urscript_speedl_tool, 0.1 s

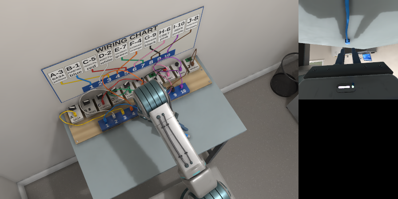R 176 1315 462, 78 57 -25, 30 0 95, 22. Base. Camera 1358, 1 90 43, 100 -1 0

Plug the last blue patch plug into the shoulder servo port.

speedl(in_tool([0.056, 0.000, 0.029, 0.00, 0.00, 0.00]), a=5)
rq_move(205)
set_base([0.000, 0.000, 0.00])
